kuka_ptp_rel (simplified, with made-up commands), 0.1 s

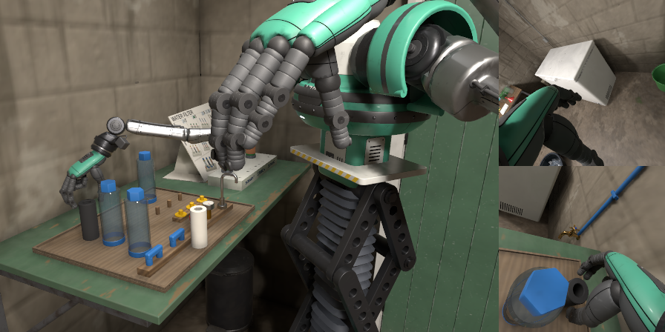R joints 24 25 4 73 36 -66 -23, 563 -386 124, 0 1 -100, 98 18 0, 57, tips 15 11 125, 24 82 125, 7 83 126, -10 40 66, -22 39 59. L joints 21 70 16 112 72 -96 15, 418 426 462, 0 0 -100, -100 0 0, 96, tips 15 12 123, 21 -106 124, 4 -106 125, -13 -107 122, -28 -104 102. Torso joints 433. Base. Camera 587 703 542, -41 -86 -30, -90 43 1

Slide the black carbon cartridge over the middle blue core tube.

R: PTP_REL {A1 -0.08, A2 -0.10, A3 -0.05, A4 -0.41, A5 0.03, A6 0.46, A7 -0.22}
R: GRIP(47.1)
R: SET_thumb({thumb_x 0.0, thumb_y 1.5, thumb_z 0.0})
R: SET_index({index_x 0.0, index_y -1.2, index_z 0.0})
R: SET_middle({middle_x 0.0, middle_y -1.2, middle_z 0.0})
